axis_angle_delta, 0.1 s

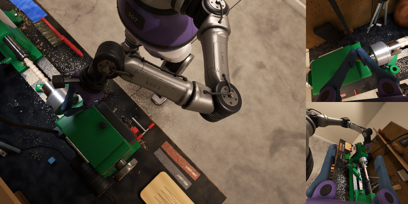R 272 -121 532, 27 95 -15, 90 -19 38, 100. L 602 208 376, 71 -11 -69, -16 -99 0, 0. Camera 575 456 1036, -24 -15 -96, -72 69 7

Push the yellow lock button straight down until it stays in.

right position: 0.0 0.0 0.0
left position: -0.1 0.0 -1.1; rotation: -0.25 0.96 0.11 0.1
